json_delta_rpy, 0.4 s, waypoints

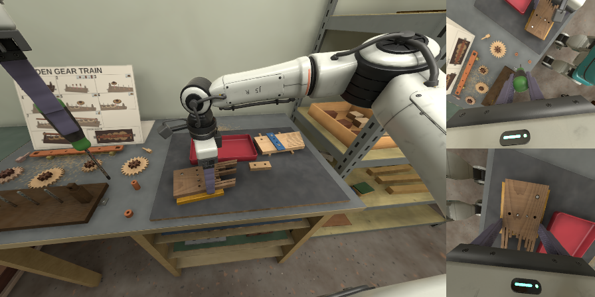R 457 -40 47, 0 0 -100, 100 1 0, 96. L 458 216 277, 0 0 -100, -82 -58 0, 31. Base. Camera 152 -19 424, 74 -17 -65, -23 -97 0

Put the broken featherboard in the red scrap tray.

{"right": {"position": {"x": 23.5, "y": -12.7, "z": 38.8}, "rotation": {"roll": 0.1, "pitch": 0.2, "yaw": -1.4}, "grip": 0.67}, "left": {"position": {"x": -0.4, "y": 0.0, "z": 0.7}, "grip": 0.00}}
